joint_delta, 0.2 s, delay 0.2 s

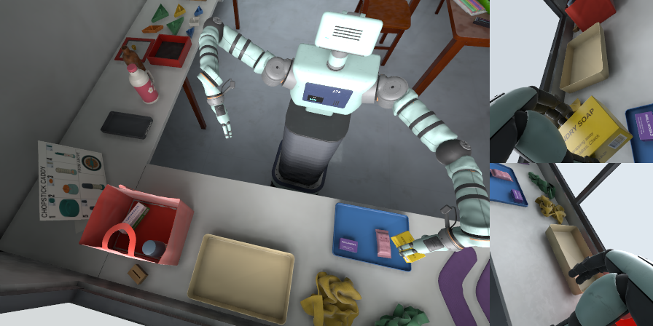R joints 74 124 -55 124 143 -64 7, 373 -352 383, 0 0 -100, 84 54 0, 73, tips 13 -4 105, 18 82 106, 4 82 105. L joints 76 65 -43 54 132 -96 -17, 617 373 319, 0 0 -100, -63 77 0, 48, tips 13 -7 104, 18 -67 105, 3 -68 105. Torso joints 250. Base. Camera 836 -63 1183, -38 -19 -91, -31 95 -7

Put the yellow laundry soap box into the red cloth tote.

R498495499494499499498499t500500500i500500500m500500500 L503495498493498499498485t501488499i500508499m500505499 B526483454
